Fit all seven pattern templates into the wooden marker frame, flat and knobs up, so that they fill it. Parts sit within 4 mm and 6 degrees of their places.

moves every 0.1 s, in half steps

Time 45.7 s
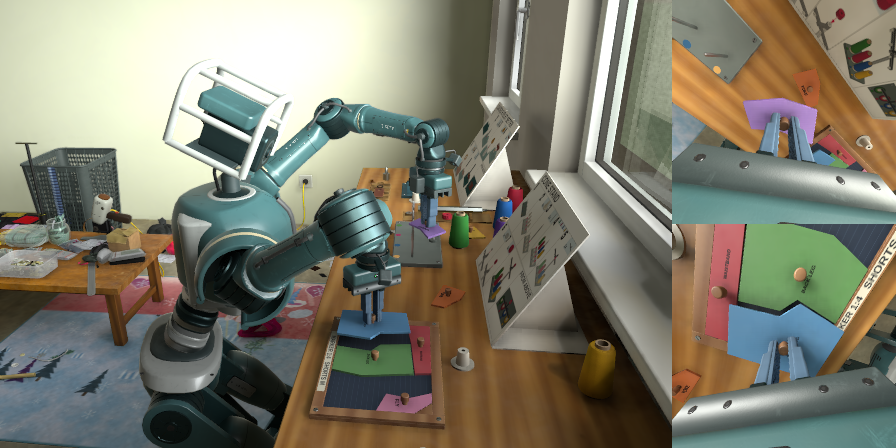C521 R516654506501600501410501456013e505571436 L552624562500600500541500409014e497569613

hold
hold
R502510499497498499500e508506504
R502520499494498499500e518512509
R501522497493500497500e520514511
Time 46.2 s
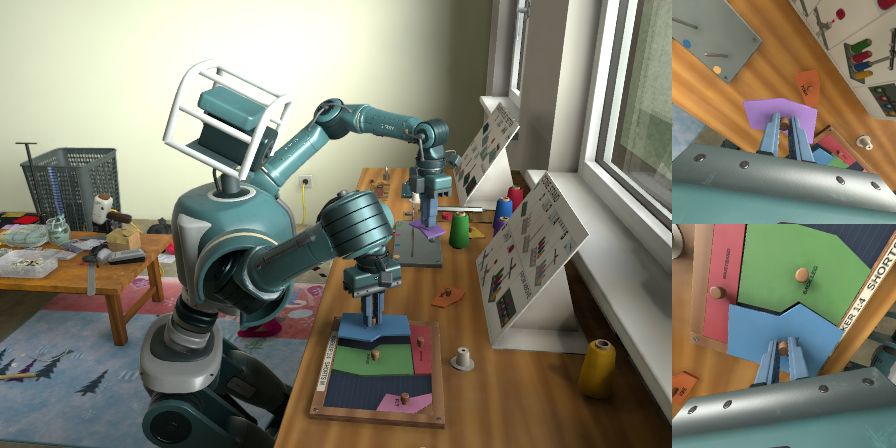C521 R516656506501600499411500455013e507573437 L552624562500600499542500409014e497569613

R501520497495500496500e516512509
R501516497496500498500
R500512500
R499508503
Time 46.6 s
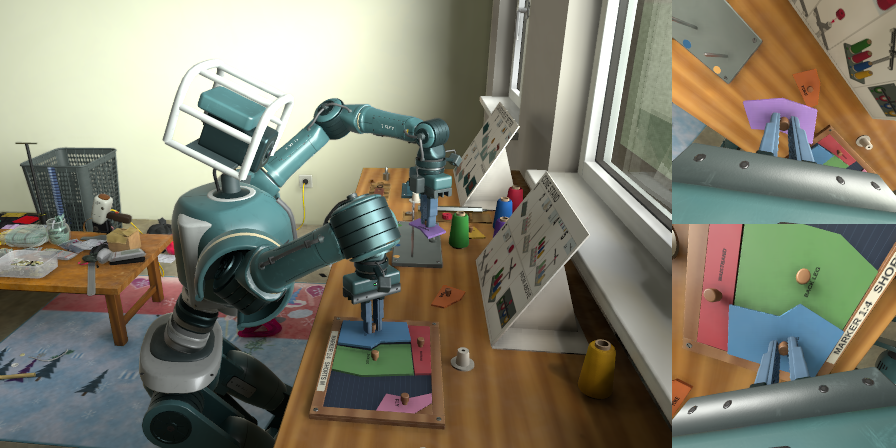C521 R516659505502600496411500455013e509574439 L552624562500600499542500409014e497569613

R497504507
R496500505
R498500504
R498502501504500502500
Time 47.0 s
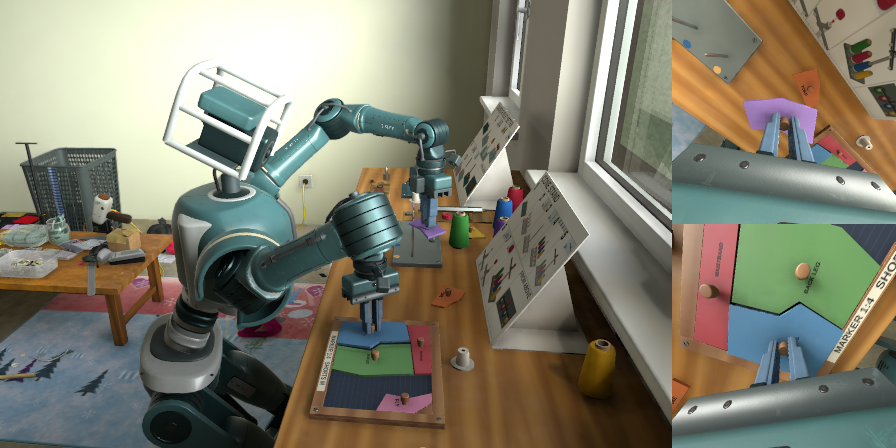C521 R515660506503600496411500455013e510574440 L552624562500600499542500409014e497569613

R500506500507500503500
R502508499507500503500
R502506499507500503500
R502504499
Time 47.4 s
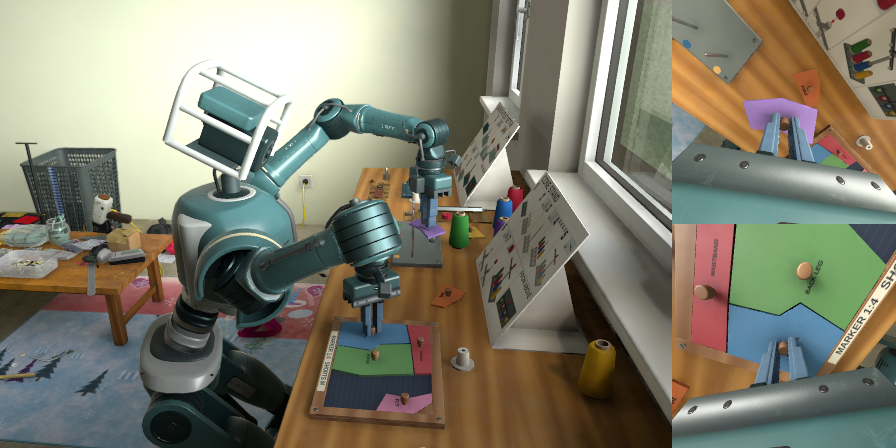C521 R516661506501600500411501455013e509576437 L552624562500600499541500409014e497569613

hold
hold
R500502500500500500513
hold
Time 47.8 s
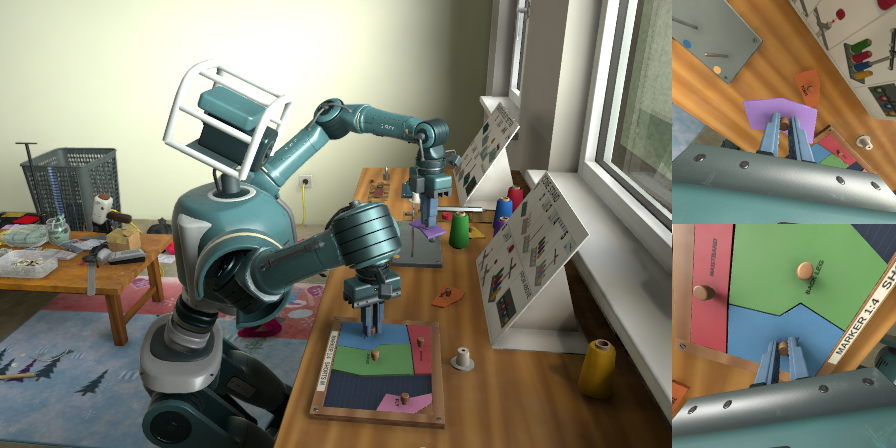C521 R516661506500600501411500455018e509576437 L552624562500600499542500409014e497569613

hold
hold
hold
hold
R500482500500500500520
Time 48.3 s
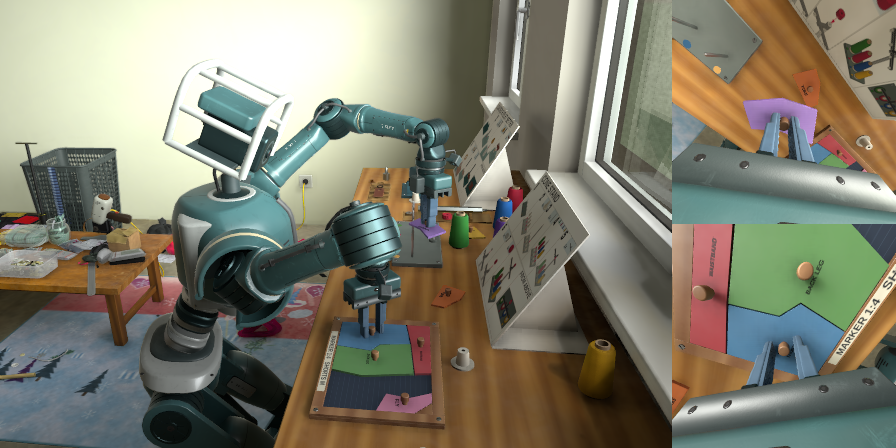C521 R516661506500600501411500455026e509576437 L552624562500600499542500409014e497569613

R502462496
R504444478
R507438457
R509448428e441530421
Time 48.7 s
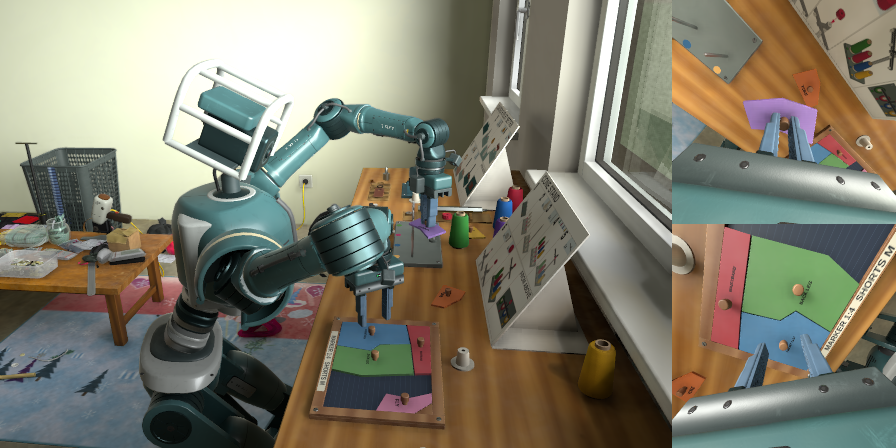C521 R517650500501600501411501455046e502575430 L552624562500600499541499409014e497569613

R515464408e436554410
R516480395e432572411
R516486395
R516488395
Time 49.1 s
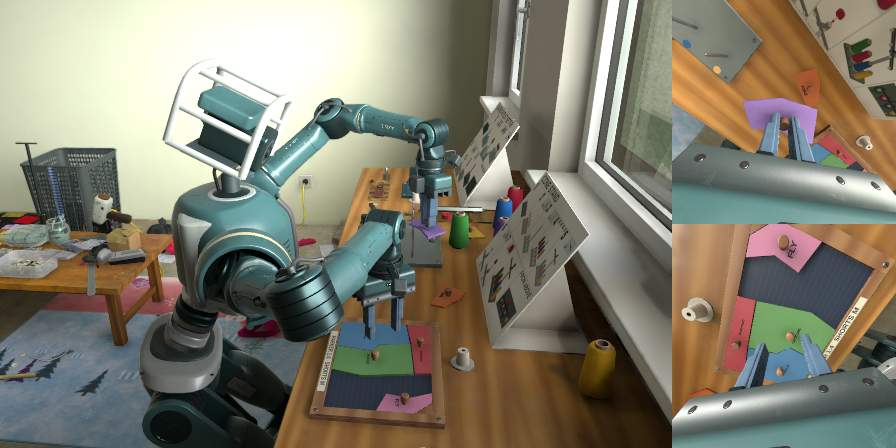C521 R520645478500600502411501455046e488589412 L552624562500600499542499409014e497569613

R515488398
R513490409
R511494424
R509496443
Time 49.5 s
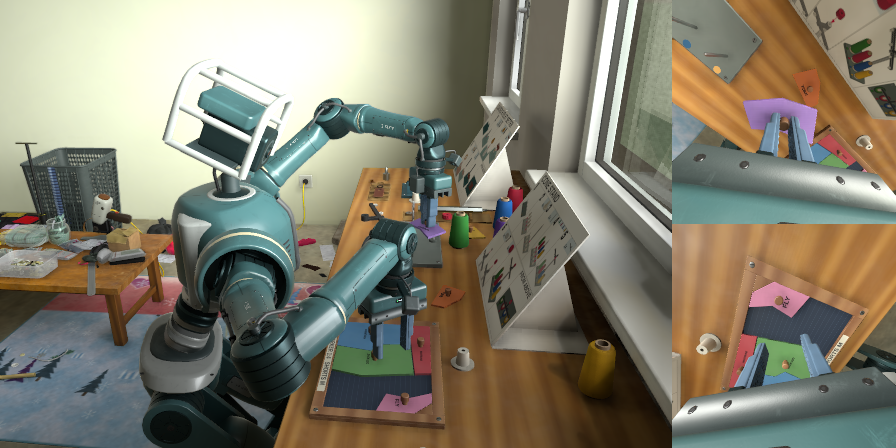C521 R522643461500600502411501455046e477605403 L552624562500600499542499409014e497569613

R506496459
R504498478
hold
hold
hold
